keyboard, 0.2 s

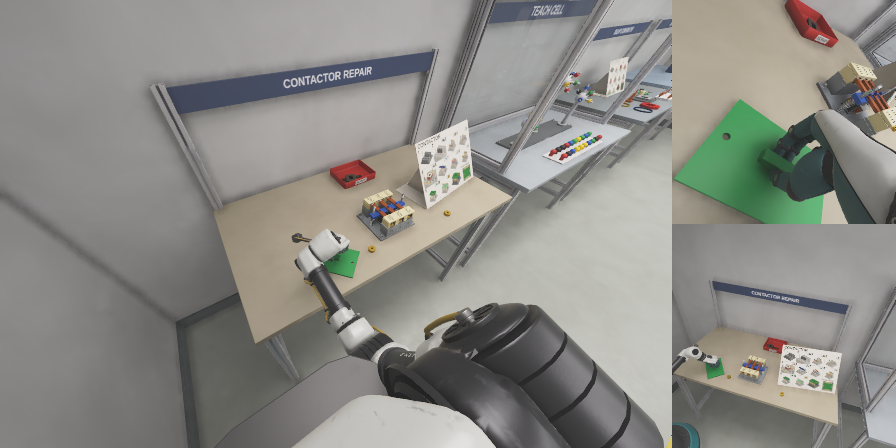R -12 686 499, 0 100 0, 29 0 96, 11, tips 15 33 124, 23 59 126, 6 59 125, -10 40 61, -21 40 56. Base. Head -32 46. Camera 709, 0 72 69, 100 0 0

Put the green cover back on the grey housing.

> x11 ring 0 0 -1 little -1 0 -2
